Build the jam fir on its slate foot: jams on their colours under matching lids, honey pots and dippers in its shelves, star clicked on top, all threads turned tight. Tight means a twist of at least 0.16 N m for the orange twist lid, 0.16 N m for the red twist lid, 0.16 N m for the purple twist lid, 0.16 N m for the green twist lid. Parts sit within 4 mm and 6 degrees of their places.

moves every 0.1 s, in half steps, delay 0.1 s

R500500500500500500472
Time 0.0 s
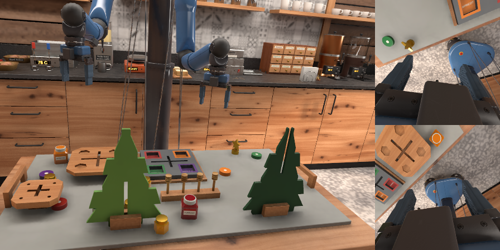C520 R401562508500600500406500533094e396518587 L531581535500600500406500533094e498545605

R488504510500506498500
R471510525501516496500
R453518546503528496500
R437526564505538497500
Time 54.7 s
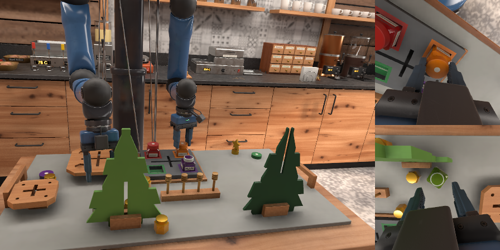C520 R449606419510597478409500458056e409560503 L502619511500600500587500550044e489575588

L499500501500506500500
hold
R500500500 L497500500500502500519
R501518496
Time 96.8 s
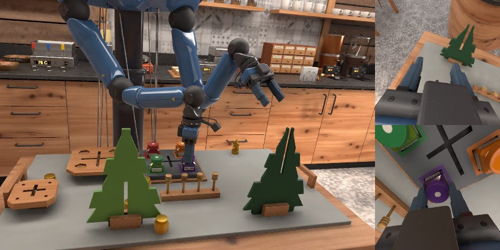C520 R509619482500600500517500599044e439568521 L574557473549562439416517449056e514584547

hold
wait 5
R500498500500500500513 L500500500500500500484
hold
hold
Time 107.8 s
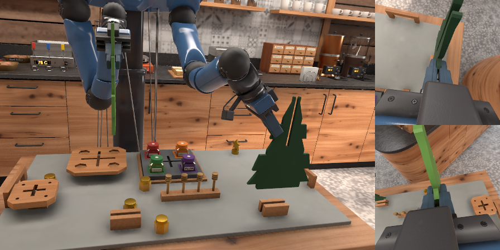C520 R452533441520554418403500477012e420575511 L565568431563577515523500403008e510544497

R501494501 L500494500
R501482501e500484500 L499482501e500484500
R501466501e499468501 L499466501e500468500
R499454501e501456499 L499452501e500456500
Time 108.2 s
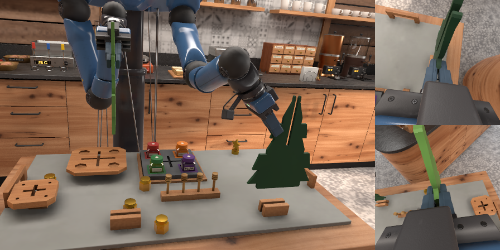C520 R452530441520554418403500477012e421571511 L565565431563577515523500403008e510541497

R497446503e505452494 L500446503e500454497
R499448501e504454496 L500448503e501456499
R501456501e500458500 L500454500e500458500
R501458501e500460500 L500458500e499458499
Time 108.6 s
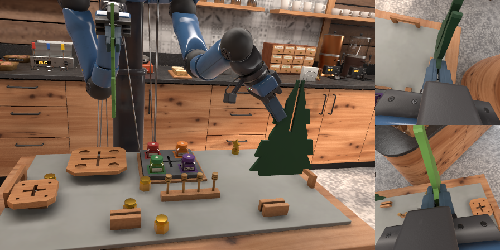C520 R452519441520554418403500477012e422561510 L565554431563577515523500403008e510531497

R499460501e499460501 L499460501e500460500
R499462501e496462504 L499462501e499462501
R499472501e492470509 L499472501e499464501
Re493486507 L499486501
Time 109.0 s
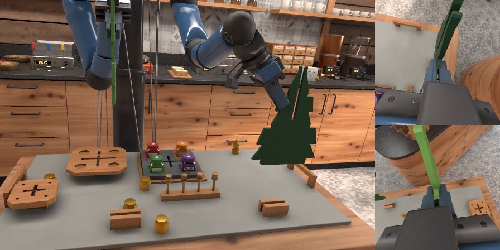C520 R452511441520554418403500477012e421553511 L566546431563577515523500403008e510522497

hold
R500498500
hold
hold
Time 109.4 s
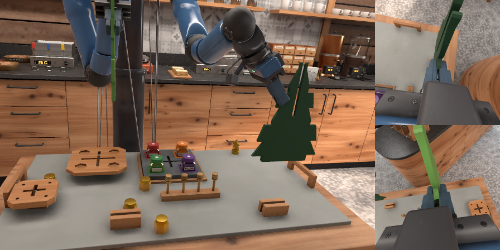C520 R452510441520554418403500477012e421553511 L565546431563577515523500403008e510522497

hold
B496504500
B489510500
B481517500
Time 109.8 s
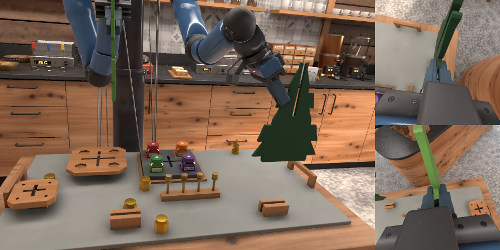C520 R452511442520554418403500476012e422553514 L566546432563576515523500403008e512522500

B475523501
B470528501
B466532500
B464534500
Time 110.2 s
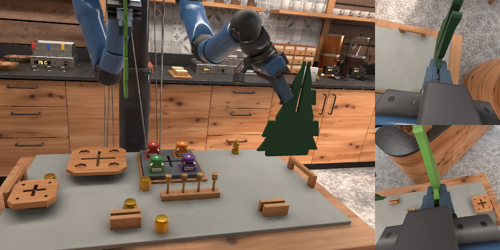C520 R461510456520554418403500476012e431553529 L574545446563577515523500403008e520522515

B464533500
B466531500
B469529500
B473525501
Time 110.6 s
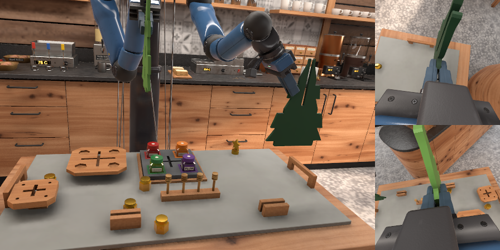C520 R471510475520554418403500476012e441553547 L585545465562577515523500403008e531522533

B479519501
B486513500
B493506500
hold
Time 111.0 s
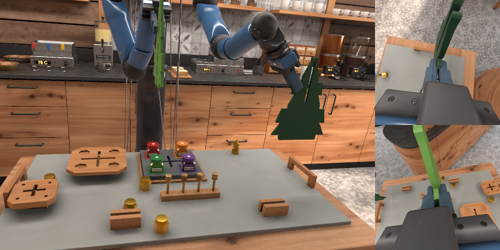C520 R478510486520554418403499476012e445553555 L591545476562577514523500403008e535522541

hold
hold
hold
hold
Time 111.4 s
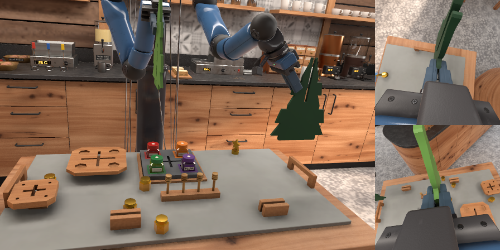C520 R476511484520554418403500476012e445553555 L590546474563576515523500403008e535522541

L485506505514514511500 B500500500
L462520500529530525500
L442530494542546537500
L429538493549558547500
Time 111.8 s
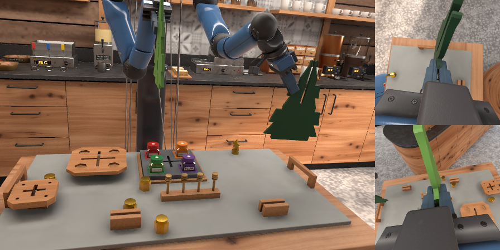C520 R477510485520554418403500476012e445553555 L585549475555582517507516402008e534519539

L424540496548566551500
L422538501544570555500
L422536503537574560500
L419534504531574563500
